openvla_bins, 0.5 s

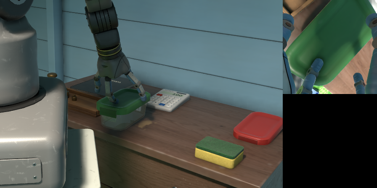R -57 -2 1043, 15 77 62, 90 16 -41, 125, tips 0 -69 124, 69 0 124, 0 69 124, -25 0 125. Camera 420, 4 -95 -32

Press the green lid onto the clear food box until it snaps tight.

123 78 97 129 127 129 255 128 129 128 128 128 128 128 128 128 126 128 127
